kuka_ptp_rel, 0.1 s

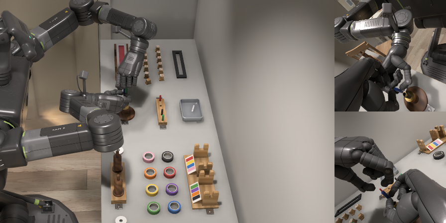R joints 108 -1 -108 121 -162 97 11, 446 154 99, 53 78 -34, 83 -56 0, 0, tips 17 36 106, 19 55 108, 7 44 67, -10 41 60, -21 40 54. L joints 115 45 -92 91 140 -86 -71, 443 147 138, -3 -6 -100, 48 87 -7, 11, tips 17 -29 107, 17 -66 108, 6 -43 74, -10 -40 66, -21 -39 60. Torso joints 188. Base. Camera 407 -1275 1343, 10 73 -68, 99 -8 6

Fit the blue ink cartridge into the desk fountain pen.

R: PTP_REL {A1 -0.18, A2 -0.05, A3 -0.25, A4 0.02, A5 -0.24, A6 0.08, A7 0.16}
L: PTP_REL {A1 -0.20, A2 0.02, A3 -0.02, A4 0.07, A5 -0.14, A6 0.15, A7 -0.09}
